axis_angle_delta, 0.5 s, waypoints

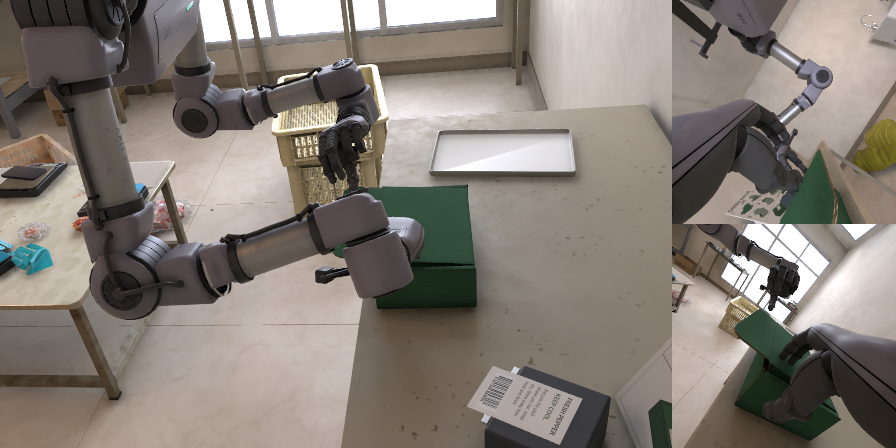R 370 -141 887, 4 41 -91, 9 91 41, 65, tips 15 7 125, 24 87 126, 5 87 126, -11 40 66, -27 38 59. L 293 23 954, 17 -81 -56, 35 58 -74, 46, tips 15 -17 124, 23 -77 125, 5 -78 125, -11 -40 66, -27 -38 59. Base. Camera 428 -961 1512, -14 83 -54, 99 8 -13

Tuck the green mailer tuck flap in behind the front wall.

right position: 2.8 0.2 2.8; rotation: -0.01 0.73 0.68 0.7; gripper: 6.3; thumb: 0.0 0.1 0.0; index: 0.0 -0.2 0.0; middle: 0.0 -0.2 -0.1; ring: 0.0 0.0 0.0; little: 0.0 0.0 0.0
left position: -0.6 -2.8 -4.3; rotation: -0.84 -0.43 -0.33 1.5; gripper: 4.7; thumb: 0.0 0.1 0.1; index: 0.0 -0.1 0.1; middle: 0.0 0.0 0.0; little: 0.0 0.0 0.1
base: 0.0 0.0 0.0
